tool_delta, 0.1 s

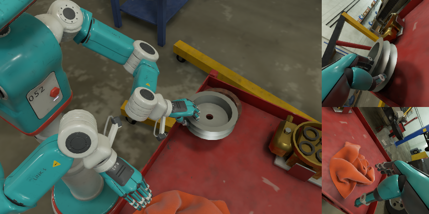R -53 512 176, 0 100 0, 85 0 -53, 63, tips 10 -8 81, 14 69 82, 3 70 83, -8 70 80, -19 69 68. L 82 610 381, 35 93 8, -91 36 -22, 10, tips 12 -21 82, 14 -42 83, 2 -40 83, -8 -41 80, -18 -47 72. Camera 714, 0 82 57, 100 -1 0

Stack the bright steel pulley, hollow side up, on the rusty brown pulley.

R501500500500500500500 L465472512503498495490t501473484i498519491m501508496r501504499l500501500
